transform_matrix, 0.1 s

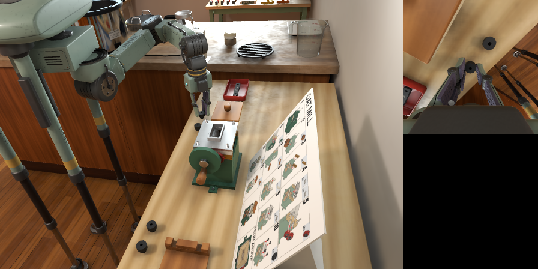R 581 28 45, 0 0 -100, -86 -51 0, 23. Base. Camera 750 -908 645, -15 79 -60, 99 12 -9
matrix: 0.509 -0.861 -0.003 0.581 -0.861 -0.509 -0.001 0.028 -0.001 0.003 -1.000 0.045; gripper: 0.023
base: 0.000 0.000 0.000

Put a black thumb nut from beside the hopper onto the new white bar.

matrix: 0.579 -0.815 -0.003 0.582 -0.815 -0.579 -0.001 0.027 -0.001 0.003 -1.000 0.087; gripper: 0.015
